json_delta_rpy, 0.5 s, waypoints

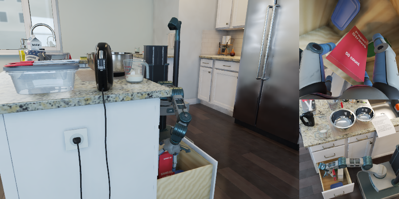R 553 -250 268, -47 0 -88, 1 -100 0, 112, tips 0 -64 157, 97 0 156, 0 67 158, -97 0 156. Camera 1539 -826 957, -88 40 -27, 41 91 1

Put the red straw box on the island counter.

{"arm": {"position": {"x": 0.2, "y": 0.4, "z": 125.3}, "grip": 0.61, "thumb": {"thumb_x": 0.0, "thumb_y": 15.9, "thumb_z": -1.0}, "index": {"index_x": 0.3, "index_y": 0.0, "index_z": -0.5}, "middle": {"middle_x": 0.0, "middle_y": -25.7, "middle_z": -2.1}, "ring": {"ring_x": -0.5, "ring_y": 0.0, "ring_z": -0.2}}}
